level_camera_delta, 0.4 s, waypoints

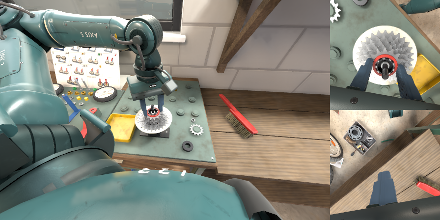R 406 196 49, 0 100 0, -84 0 55, 0. L -41 259 261, -1 100 0, -92 0 -40, 43. Base. Head 33 45. Camera 391, 0 71 71, 100 0 0

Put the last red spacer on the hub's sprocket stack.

L500495500500500500523 B500500500 E499500
